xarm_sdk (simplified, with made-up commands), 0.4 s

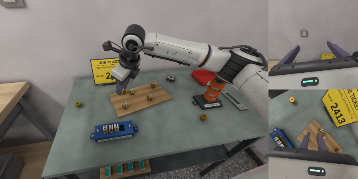R 550 -112 96, 30 13 -95, 63 -77 9, 32. L 480 262 462, 94 -32 -7, -30 -93 22, 128. Base. Head -20 41. Camera 149 -29 453, 70 -26 -66, -34 -94 0
right.set_servo_cartesian([550.4, -112.1, 95.8, 174.4, -18.1, 41.1])
right.set_gripper_position(213)
left.set_servo_cartesian([479.9, 262.0, 461.7, 107.2, -76.4, 54.4])
left.set_gripper_position(850)
base.move(0.0, 0.0, 0.0)
head.move(-20.0, 41.4)

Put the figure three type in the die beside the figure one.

right.set_servo_cartesian([602.1, -134.2, 81.7, 179.4, -22.1, 26.6])
left.set_servo_cartesian([480.0, 261.9, 461.7, 107.2, -76.4, 54.4])
base.move(-0.1, 0.0, 0.0)
head.move(-19.9, 41.4)
